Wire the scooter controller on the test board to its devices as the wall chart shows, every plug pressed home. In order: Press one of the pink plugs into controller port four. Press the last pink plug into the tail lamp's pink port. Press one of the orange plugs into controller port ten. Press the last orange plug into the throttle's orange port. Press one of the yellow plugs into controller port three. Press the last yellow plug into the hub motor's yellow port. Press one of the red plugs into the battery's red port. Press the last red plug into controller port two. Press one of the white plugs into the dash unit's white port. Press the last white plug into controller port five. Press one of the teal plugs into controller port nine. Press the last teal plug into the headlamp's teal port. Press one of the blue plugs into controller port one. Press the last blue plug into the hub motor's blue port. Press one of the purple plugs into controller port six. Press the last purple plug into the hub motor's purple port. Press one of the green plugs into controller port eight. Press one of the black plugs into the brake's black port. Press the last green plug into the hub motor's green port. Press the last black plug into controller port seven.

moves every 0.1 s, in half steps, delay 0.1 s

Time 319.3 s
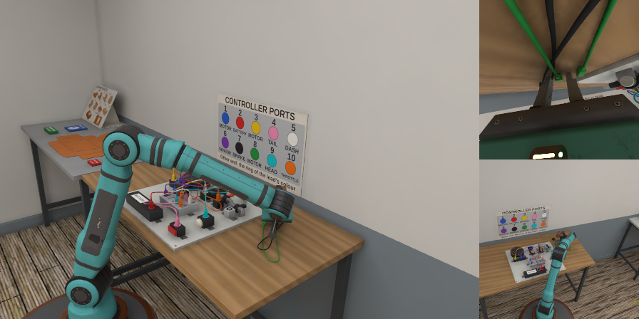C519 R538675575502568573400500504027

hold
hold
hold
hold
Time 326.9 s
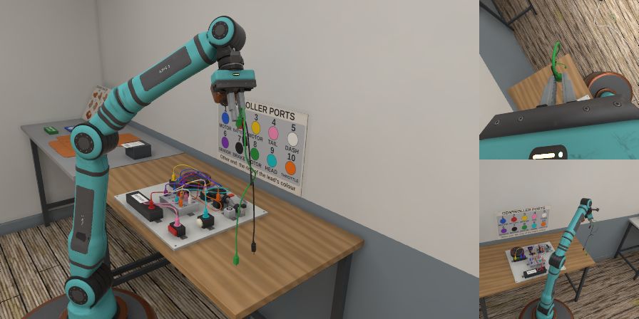C519 R501554491516590461408500461012

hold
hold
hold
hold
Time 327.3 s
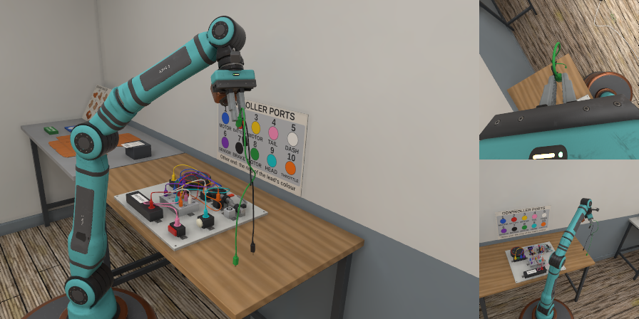C519 R501554491516590461408500461012

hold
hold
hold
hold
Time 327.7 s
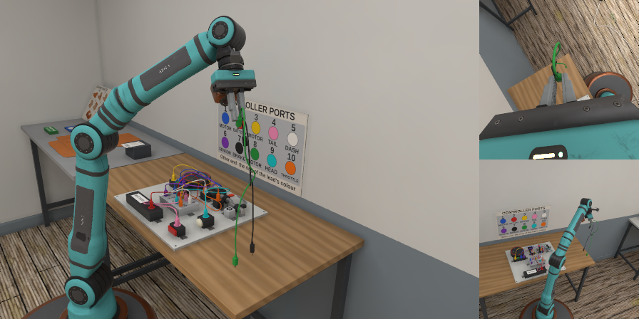C519 R501554491516590461408500461012

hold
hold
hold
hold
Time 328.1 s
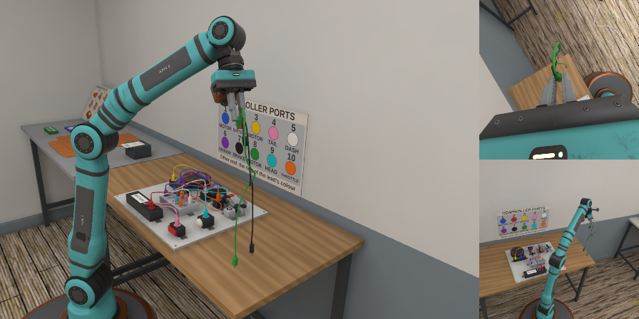C519 R501554491516590461408500461012

R498504504502502501500
R500512511504504502500
R503532525512510503500
R505552539517516505500
